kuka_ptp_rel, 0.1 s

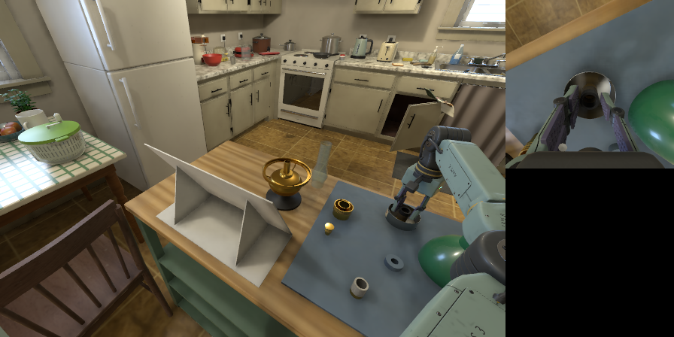R joints 37 96 -89 47 -86 95 -141, 892 -154 860, 0 0 -100, -48 -88 0, 37. Torso joints 618. Base. Head 29 35. Camera 233 42 1364, 72 39 -58, 48 -88 0

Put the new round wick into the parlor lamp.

PTP_REL {A1 -0.03, A2 0.15, A3 0.06, A4 -0.07, A5 0.07, A6 0.14, A7 -0.03}
GRIP(44.1)
